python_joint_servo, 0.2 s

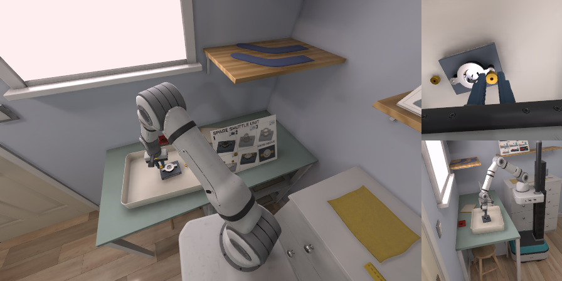R joints -33 48 100 1 32 -145, 524 298 90, 0 1 -100, 5 100 1, 18. Torso joints 598. Base. Head -14 48. Camera 0 131 828, 65 -16 -74, -24 -97 0
arm.servo_j([-0.569, 0.839, 1.746, 0.014, 0.554, -2.535])
arm.gripper.move(0.018)
torso.move(0.598)
base.move(0.000, 0.000, 0.000)
head.move(-0.242, 0.837)

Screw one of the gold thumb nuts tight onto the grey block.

arm.servo_j([-0.566, 0.846, 1.750, 0.015, 0.543, -2.627])
arm.gripper.move(0.012)
head.move(-0.241, 0.836)
